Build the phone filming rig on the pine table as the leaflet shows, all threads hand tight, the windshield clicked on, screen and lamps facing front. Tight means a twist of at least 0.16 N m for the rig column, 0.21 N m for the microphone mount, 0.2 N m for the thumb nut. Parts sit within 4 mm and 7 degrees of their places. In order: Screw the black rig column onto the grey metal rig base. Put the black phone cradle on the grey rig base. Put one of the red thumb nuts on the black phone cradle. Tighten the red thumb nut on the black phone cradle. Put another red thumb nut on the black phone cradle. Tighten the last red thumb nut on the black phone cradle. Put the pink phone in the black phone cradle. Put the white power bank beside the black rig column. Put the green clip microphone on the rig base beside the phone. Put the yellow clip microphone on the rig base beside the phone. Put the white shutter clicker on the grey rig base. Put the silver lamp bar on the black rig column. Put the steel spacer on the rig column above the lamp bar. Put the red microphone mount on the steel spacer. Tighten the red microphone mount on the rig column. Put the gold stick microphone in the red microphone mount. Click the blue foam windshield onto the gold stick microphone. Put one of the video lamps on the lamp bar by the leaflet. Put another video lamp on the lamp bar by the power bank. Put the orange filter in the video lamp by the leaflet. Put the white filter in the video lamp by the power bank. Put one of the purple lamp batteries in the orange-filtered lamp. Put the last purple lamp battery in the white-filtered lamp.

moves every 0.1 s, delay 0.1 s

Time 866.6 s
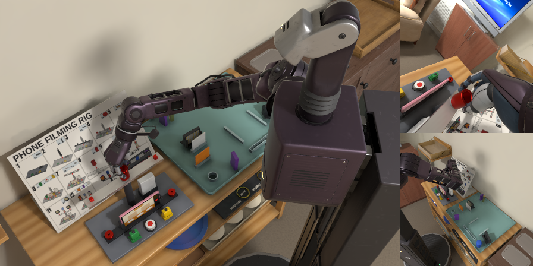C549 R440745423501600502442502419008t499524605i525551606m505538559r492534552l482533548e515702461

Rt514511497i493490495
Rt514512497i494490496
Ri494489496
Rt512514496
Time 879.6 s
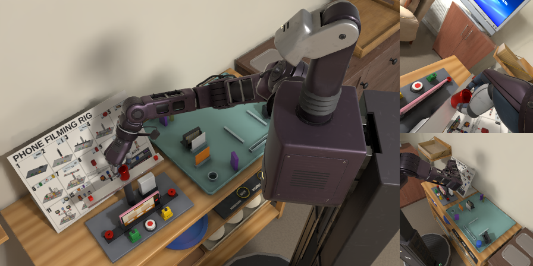C549 R440745424500600500437500422013t511521604i513557605m505537558r492534552l483533547e516702462

R500499499500511500500r500500498l500500498
R500499499500511500500
R500499499500511500500t509536483m500500498r500500498l500500498
R500499500500511500500
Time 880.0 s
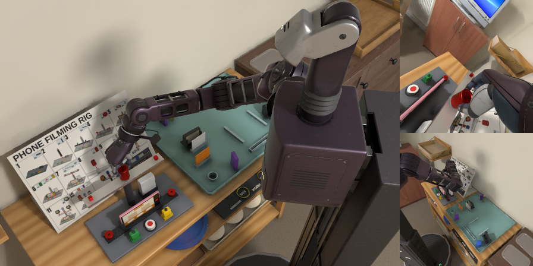C549 R440745424500600500426500432013t508522604i514557605m505537556r492534550l482533545e518704462

R500499500500509500500
Rt512536483m500501498r499501498l500501499
R500499499501502500500
hold
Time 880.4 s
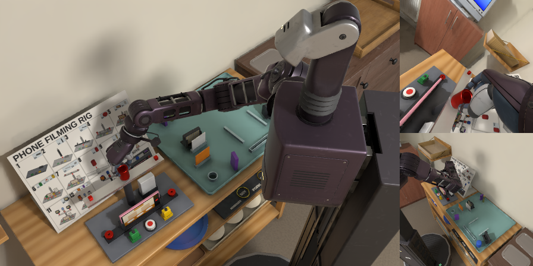C549 R440745424500600500420500440013t509522604i514557605m505537554r492534548l482534544e519705462

hold
R500499499500504500500
R500499499500507500500
R500499499500509501500
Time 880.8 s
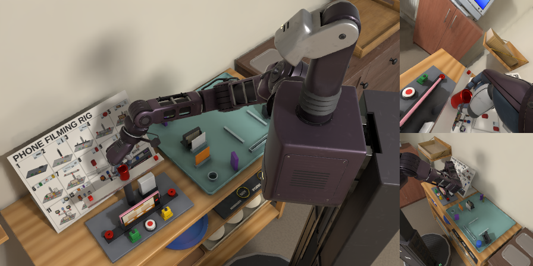C549 R440745424500600500419501442013t509521604i514557605m505538553r491535547l482534543e519705461

R500499500500510501500t512536482r500501499l500501499
R500499500500510500500
R500499499500510500500
R500499499500509500500
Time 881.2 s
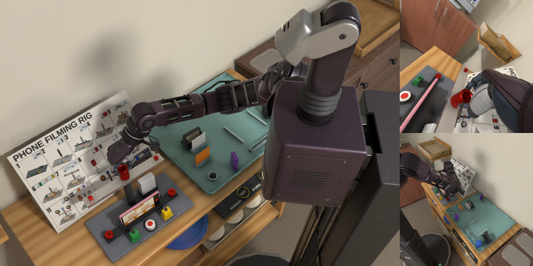C549 R440745424500600500412500452013t510521604i514557605m505538553r491535547l482535542e521707461

R500499499500509500500
hold
R501499499501503500500t513536482i506465482r500501500
hold
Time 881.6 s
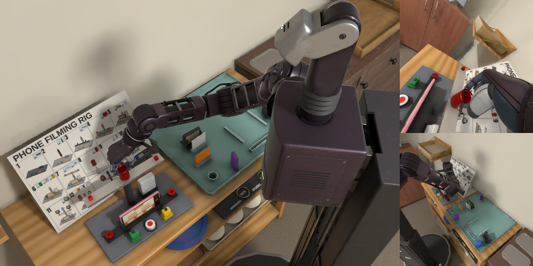C549 R440745424500600500408500461013t509521604i514557605m505538553r491535547l482535542e522708459

hold
R500499500500504500500
R500499500500506500500
R501499499500505500500
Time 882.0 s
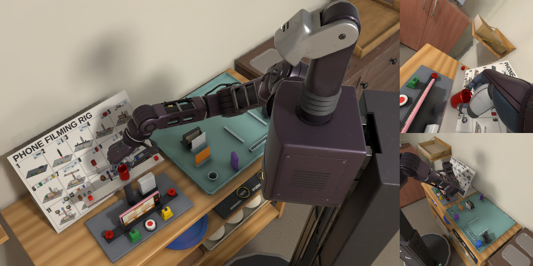C549 R440745424500600500407500463014t511521604i513557605m505538553r492536547l482535542e522708459

hold
hold
Rt510529489i504473489
Rt504510498i501490498
Rt500499500i499501500
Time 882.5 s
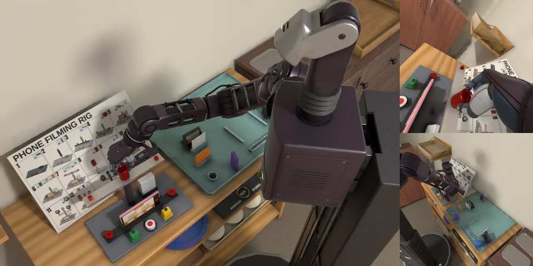C549 R440745424500600500406500465014t511521604i514557605m505538553r492536547l482535542e522709459

Rt500497500i499503500
Rt500495500i499504500
R500500500500501500500t502489499i499511499m500499504r500499504l500499503
Rt502491500m500500505r500499503
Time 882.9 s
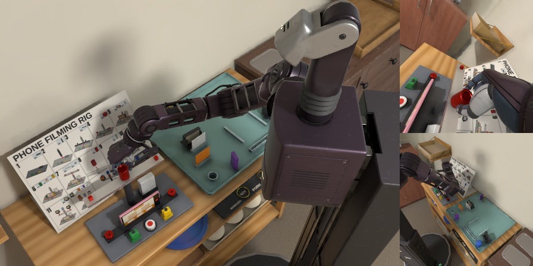C549 R440745424500600500406500466019t510518604i514561606m505538553r492536547l482535542e522709459

R500500499t502496500i500504499m500500505r500498506l501498505
R501499498i500499500m500500505r500500503l500499502
R501495498m500499504r500500503
R501490499m500499503r500500502l500500501
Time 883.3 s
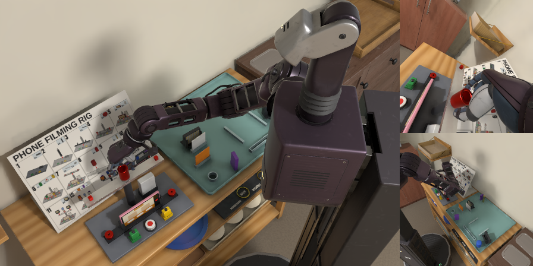C549 R440745424500600500406500466030t512510604i513568605m505537559r492534552l482533547e522709458

R500482499
R500479499m500500501
R500484499r500500501l501500501
Rl500500501
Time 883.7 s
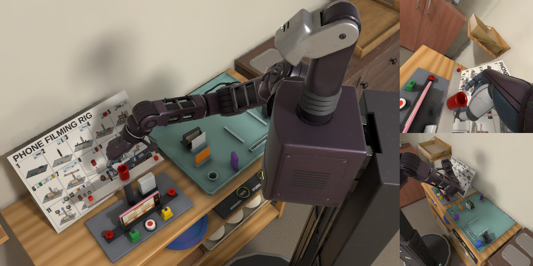C549 R440739424500600500406500466028t513511604i513567605m505536562r492534554l482533548e521708460

Rl500500501
Rr500499501l500500501
hold
R503501508500503500500t500505500i500495500l501500501
R508503524498510501500
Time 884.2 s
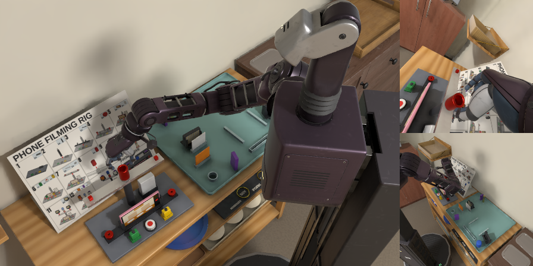C549 R440738424500600500406500466028t513511604i513567605m505536562r492534556l482533549e521707460

R514505540497516501500t500505500
R517507548496520501500i500497500
R517507550497521502500t501508499i501492499m500500499r500501498l500500499
R516508550497521502500t500502500i500497500m499500500r500500499l499500500
